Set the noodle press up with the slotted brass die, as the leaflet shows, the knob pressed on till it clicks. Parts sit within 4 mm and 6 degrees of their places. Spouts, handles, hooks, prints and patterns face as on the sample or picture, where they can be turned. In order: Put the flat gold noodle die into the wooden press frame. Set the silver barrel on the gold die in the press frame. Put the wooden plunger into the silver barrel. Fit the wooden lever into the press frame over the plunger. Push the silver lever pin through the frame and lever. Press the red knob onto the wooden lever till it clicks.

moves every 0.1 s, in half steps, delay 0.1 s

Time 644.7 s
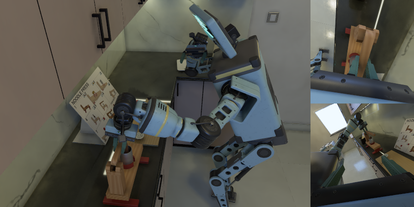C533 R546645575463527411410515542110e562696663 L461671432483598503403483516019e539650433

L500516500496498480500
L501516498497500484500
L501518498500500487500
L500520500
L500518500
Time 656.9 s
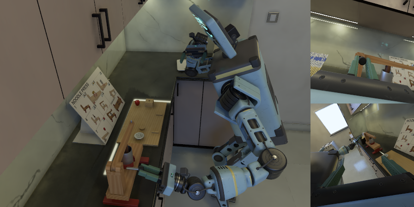C533 R546645575463527411410515542110e562696663 L481675412408464513514500599020e607684422

hold
L498500499
L488500498500502500500
L478498497503504499500
L475498500503504499500
L479500501
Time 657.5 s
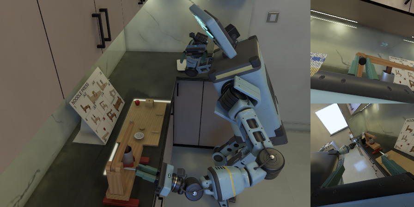C533 R546645575463527411410515542110e562696663 L477675412408465515517498599020e603683421

L487500502
hold
L500500500500502500500
hold
hold
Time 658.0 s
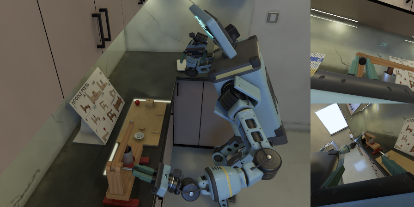C533 R546645575463527411410515542110e562696663 L476675412408465516517498598020e601683420

L489500503
L478498503
L471498505
L473500506
L473500504
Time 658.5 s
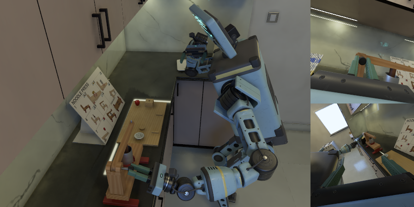C533 R546645575463527411410515542110e562696663 L470675413408465515517498599020e596684420

L475500505
L480500504
L487500502
L493500502
L497500501
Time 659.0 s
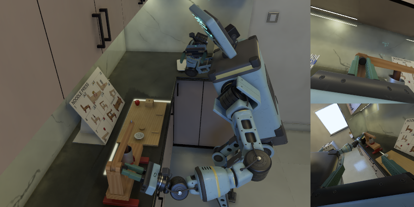C533 R546645575463527411410515542110e562696663 L465675414408465516517498598020e591683419

hold
hold
L500500500500500500524
hold
hold
hold
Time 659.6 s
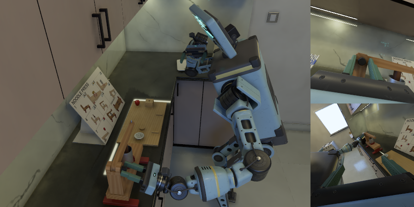C533 R546645575463527411410515542110e562696663 L465675414408465516517498598044e591684419

hold
hold
L524500497500500500510
L547498497
L563490512499500497500
L563478538496502492500
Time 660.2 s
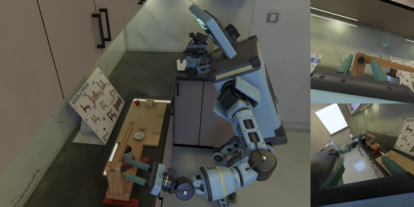C533 R546645575463527411410515542110e562696663 L474674414407466516517499599054e600683420

L541470568492506485500
L515466591490508478500
L496470604489508475500
L487474605489508475500
L482476606489508475500
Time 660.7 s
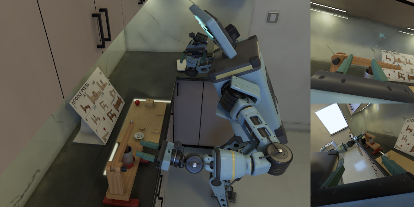C533 R546645575463527411410515542110e562696663 L479667435404484523523503597054e609677420

L482480608490508474500
L480486607490506474500e450470486
L478490606489506475500e435478485
L479492609489508475500e422478487
Re500500500 L480496607489508475500e412472492
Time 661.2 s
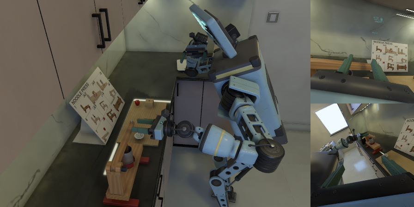C533 R546645575463527411410515542110e563696663 L474663468405512530531507595054e594667417

L480498607487508475500e401470501
L481502610488508473500e389472506
L483504610490506474500e381474518
L484506608489506475500
L486512609490508474500
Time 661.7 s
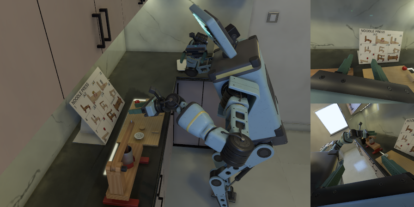C533 R546645575463527411410515542110e562696663 L470663498414538534540510591054e563660420

L486516607490508474500
L488520608489506475500
L490522608489506475500
L492526607489508475500e399468578
L494530608489508475500e409468586
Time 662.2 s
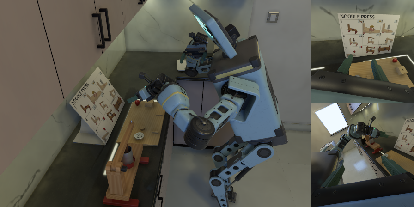C533 R546645575463527411410515542110e562696663 L467668524427559534547509588054e538654433

L496532604489508475500e418472591
L496536604488508473500
L498540602489508475500
L501546601489508475500
L502550597489506475500
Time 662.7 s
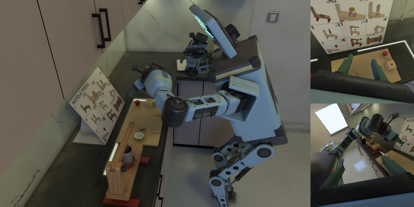C533 R546645575463527411410515542110e562696663 L466678553446578531556506583054e516647459

L503552595489506475500
L503558594490508474500e468508605
L504560590489508475500e476510606
L503564587492506480500
L502570585494504485500
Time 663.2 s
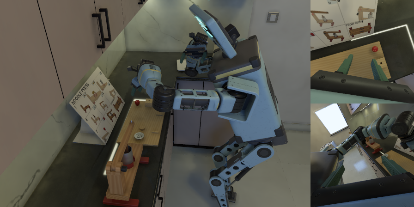C533 R546645575463527411410515542110e562696663 L467695581470592523562500578054e505650494

L500574578496502492500
L498574571
L495562553
L495548534
L497524516
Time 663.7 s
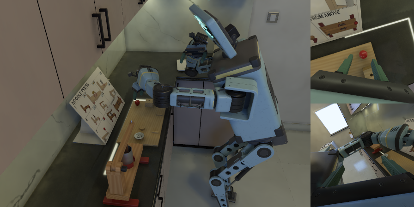C533 R546645575463527411410515542110e562696663 L467712597474594522563500578054e505659511

hold
hold
L500500500
L498502499
L497508501
L497518503502502501500e500504500
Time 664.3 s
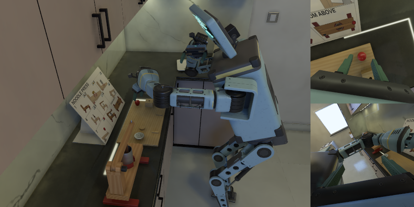C533 R546645575463527411410515542110e562696663 L466714598473594522563500578054e506661513

L494538506e501514509
L489554507
L491552508
L494536504
L497516503
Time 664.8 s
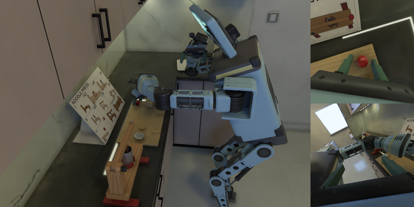C533 R546645575463527411410515542110e562696663 L464726600473594523563499577054e507666516

hold
hold
L501500498500500500460
L501500498500500500460
L500500500500500500460
L500500500500500500461
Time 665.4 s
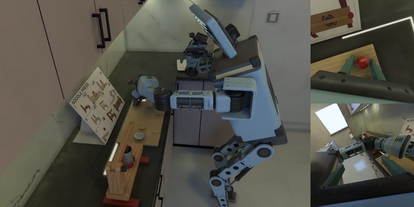C533 R546645575463527411410515542110e562696663 L464726600473594523563499577033e507667516

hold
hold
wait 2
L500482500
L499460497
L500434487500494500500
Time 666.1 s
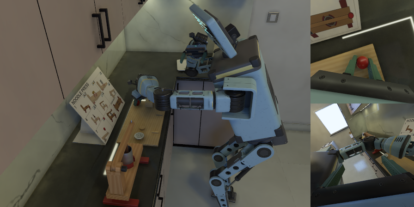C533 R546645575463527411410515542110e562696663 L464725600473594523563499577032e507666516

L501418471500488500500
L503412453500484500500e493446456
L504416436501480498500e495446444
L504422423501478498500e499456432
L506428418500480500500e503458432
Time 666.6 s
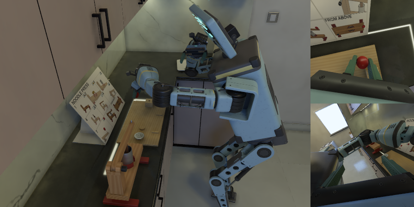C533 R546645575463527411410515542110e562696663 L465704590470593520554499584032e505654506

L506436411498480499500
L506440410498480499500
L505446407501478498500
L506446405500478500500
L506450403498480499500
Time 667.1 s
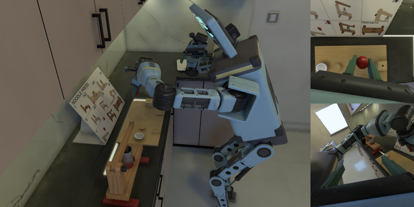C533 R546645575463527411410515542110e563696663 L466686566467593514536499593032e507645485

Re498500499 L507452401498480499500e528478427
L508458399500480500500e533478425
L508460397500480500500
L509462396498478499500
L508464397498478499500
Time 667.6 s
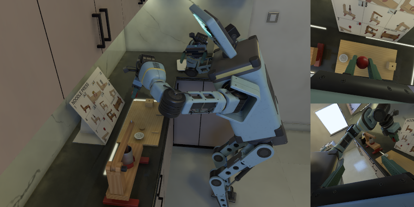C533 R546645575463527411410515542110e562696663 L468674538464593507518499598032e515641465

L508468397500480500500
L509472396500480500500
L508476391500480500500
L508480391498480499500e548508442
L508490397498480499500e549508447
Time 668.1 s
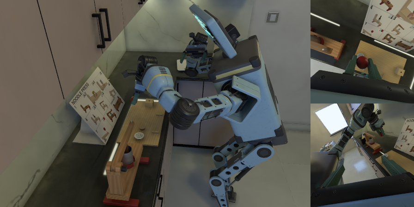C533 R546645575463527411410515542110e562696663 L471666510464593500498499600032e526642447

L507498408500484500500
L506504430500490500500
L504508455
L502506480
L500502494
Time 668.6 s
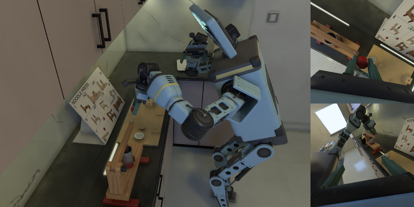C533 R546645575463527411410515542110e562696663 L472665487464593496486499599032e537646435

hold
hold
L490504486
L481510473498498499500
L483514474
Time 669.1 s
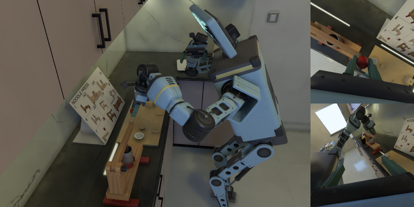C533 R546645575463527411410515542110e562696663 L471666485464593496486499599032e537646435

L489514484499500502500
L494512492
L499512497
L498514499
L498516499
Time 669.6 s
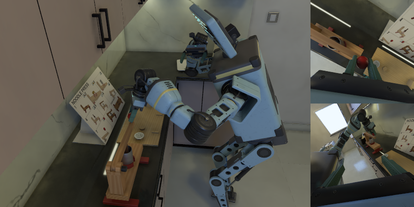C533 R546645575463527411410515542110e562696663 L468670482464593495486499599032e538648434

L500516500
L500516500
L500518500
L499522502
L498528499
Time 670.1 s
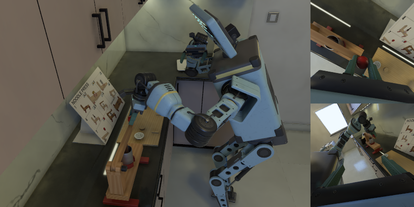C533 R546645575463527411410515542110e562696663 L468674482463593495485499599032e539650433

L498536499
L496544499
L496550499
L496554499
L497556497
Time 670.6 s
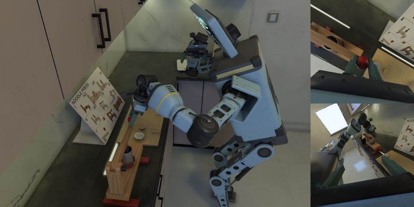C533 R547645575463527411410515542110e563696663 L468675482460591496485498599032e540651432

L497558497
hold
hold
L498546499
L498534499
L500518500
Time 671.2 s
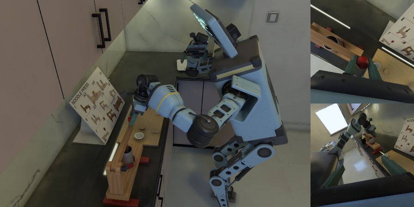C533 R547645575463527411410515542110e563697663 L468675482460592495485499599032e540651432

L501500498
L501484498504500493500
L498472499509500497500e501486503
L498466499511500499500
L501470498509500499500
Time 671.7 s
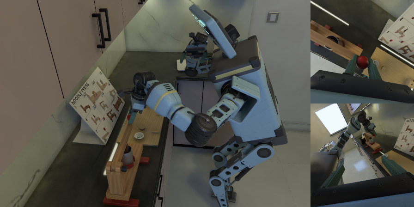C533 R546645575463527411410515542110e562696663 L468670482464593501485493599032e539649433

L501482498
hold
hold
hold
L502510501493500502500
L501520503489500503500
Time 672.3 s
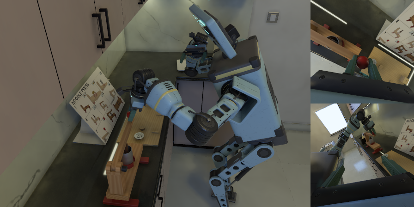C533 R546645575463527411410515542110e562696663 L468668482465594503485491599032e539649433

L499524502487500500500
L499522502487500500500
L500516500
L502512501494500500500
hold
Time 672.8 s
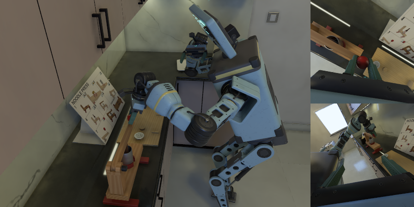C533 R546645575463527411410515542110e562696663 L468673482463593496485499599032e539649433

hold
hold
L500500500500500500522
hold
hold
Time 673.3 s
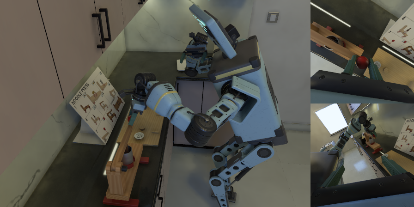C533 R546645575463527411410515542110e562696663 L468674482463593495485499599050e539650433

hold
hold
hold
L504482499
L510462501
L520440504
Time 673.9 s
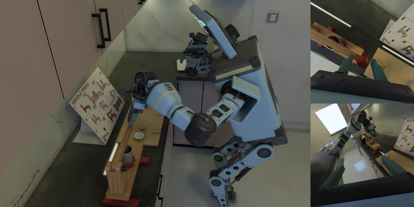C533 R546645575463527411410515542110e562696663 L469670482463593495485500599054e538648434

L530428505
L547428509
L560438511e509478499
L552456509e509480499
L538472506501500498500e507488498
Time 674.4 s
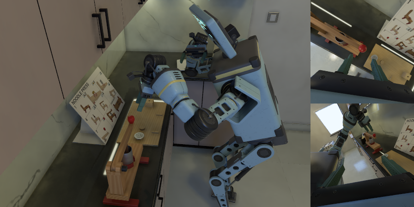C533 R546645575463527411410515542110e562696663 L481653484463593495485500599054e539643434

L520488504
hold
L500500500
hold
hold
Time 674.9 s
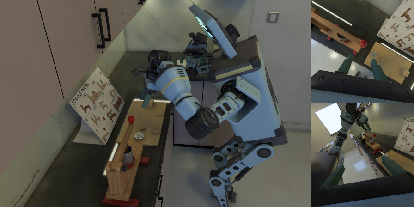C533 R546645575463527411410515542110e562696663 L484651484464593495485500599054e540642434

hold
hold
hold
hold
hold
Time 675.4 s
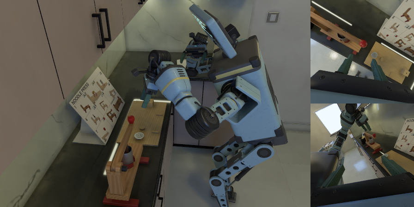C533 R546645575463527411410515542110e562696663 L484651484464593495485500599054e540642434

done
